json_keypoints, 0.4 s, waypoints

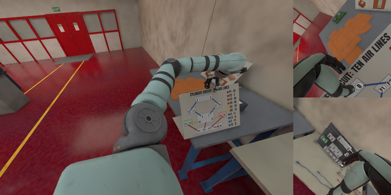R 429 -185 639, 0 0 -100, 100 0 0, 81, tips 13 -10 103, 18 89 104, 3 90 105. L 528 511 267, 0 -17 -99, 0 -99 17, 40, tips 12 -13 104, 18 -65 105, 4 -66 105. Base. Head 78 37. Camera 52 86 632, 12 78 -61, 98 -21 -8
{"right": {"points": [429.7, -185.2, 758.5, 379.0, -185.3, 638.7, 479.6, -185.2, 638.4], "thumb": [12.6, -10.3, 103.3], "index": [17.8, 89.0, 104.3], "middle": [3.4, 89.6, 105.3]}, "left": {"points": [528.9, 531.4, 385.3, 528.3, 481.6, 272.1, 528.5, 540.3, 262.0], "thumb": [12.4, -13.4, 104.1], "index": [17.8, -65.3, 105.3], "middle": [3.8, -65.9, 104.9]}, "base": [0.0, 0.0, 0.000], "head": [1.362, 0.647]}

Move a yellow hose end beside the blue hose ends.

{"right": {"points": [429.8, -185.3, 758.5, 379.1, -185.3, 638.7, 479.7, -185.2, 638.3]}, "left": {"points": [529.2, 541.6, 432.4, 528.6, 491.7, 319.2, 528.8, 550.7, 309.0], "thumb": [12.5, -13.1, 104.1], "index": [17.8, -65.6, 105.3], "middle": [3.8, -65.8, 104.9]}, "base": [-0.1, 0.1, 0.000], "head": [1.359, 0.646]}
